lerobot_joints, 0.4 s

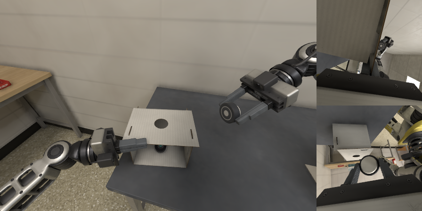R joints 117 99 -111 115 -39 81 -74, 308 -287 232, 0 82 -58, -100 0 0, 54. L joints 27 35 -49 110 123 -45 17, 338 -43 148, -11 -99 -1, 4 -2 100, 1. Torso joints 403. Base. Head -17 40. Camera 121 -25 466, 73 -22 -64, -29 -96 0
{"right_j1.pos": 116.8, "right_j2.pos": 98.7, "right_j3.pos": -110.7, "right_j4.pos": 114.7, "right_j5.pos": -38.6, "right_j6.pos": 80.9, "right_j7.pos": -74.5, "right_grip.pos": 49, "left_j1.pos": 26.7, "left_j2.pos": 35.2, "left_j3.pos": -49.0, "left_j4.pos": 110.4, "left_j5.pos": 122.7, "left_j6.pos": -45.3, "left_j7.pos": 16.7, "left_grip.pos": 1, "t1.pos": 402.8, "forward.pos": 0.0, "left.pos": 0.0, "turn_left.pos": 0.0, "pan.pos": -16.8, "tilt.pos": 39.9}

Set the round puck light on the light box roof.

{"right_j1.pos": 116.8, "right_j2.pos": 98.7, "right_j3.pos": -110.7, "right_j4.pos": 114.6, "right_j5.pos": -38.5, "right_j6.pos": 80.9, "right_j7.pos": -74.5, "right_grip.pos": 40, "left_j1.pos": 24.7, "left_j2.pos": 34.1, "left_j3.pos": -47.9, "left_j4.pos": 108.9, "left_j5.pos": 123.0, "left_j6.pos": -46.6, "left_j7.pos": 11.1, "left_grip.pos": 0, "t1.pos": 402.8, "forward.pos": 0.0, "left.pos": 0.0, "turn_left.pos": 0.0, "pan.pos": -16.8, "tilt.pos": 39.9}
